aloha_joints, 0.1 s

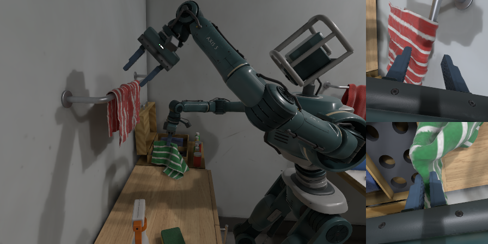R joints 73 47 -70 85 72 -88 38, 561 -288 126, 18 -1 -98, 5 100 0, 10. L joints 113 23 -64 62 66 -94 -58, 634 179 530, 70 -3 -71, 71 -3 70, 50. Torso joints 392. Base. Camera 513 781 585, -2 -95 -30, -100 1 3
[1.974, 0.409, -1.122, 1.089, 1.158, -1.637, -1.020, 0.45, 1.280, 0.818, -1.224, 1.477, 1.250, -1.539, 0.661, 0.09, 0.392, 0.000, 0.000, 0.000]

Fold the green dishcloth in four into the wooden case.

[1.974, 0.409, -1.122, 1.089, 1.157, -1.637, -1.020, 0.45, 1.271, 0.845, -1.218, 1.471, 1.255, -1.529, 0.628, 0.05, 0.392, 0.000, 0.000, 0.000]
